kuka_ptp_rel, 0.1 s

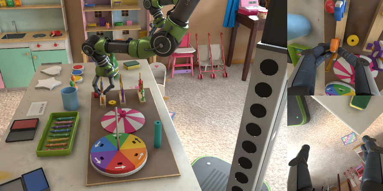R joints 2 49 28 -1 -116 -2, 651 -240 176, 2 0 -100, 100 0 2, 126, tips 0 -75 146, 12 74 147, -12 74 147. L joints 18 19 67 15 -110 33, 541 355 92, 13 16 -98, -65 -73 -21, 7, tips 0 12 144, 12 -12 146, -12 -11 146. Torso joints 748. Base. Camera -336 1076 707, 56 -66 -50, -76 -65 0

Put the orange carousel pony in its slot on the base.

R: PTP_REL {A1 0.00, A2 -0.06, A3 0.13, A4 0.00, A5 -0.07, A6 0.00}
L: PTP_REL {A1 0.17, A2 -1.29, A3 2.84, A4 -0.64, A5 -0.72, A6 -0.55}
L: GRIP(0.0)
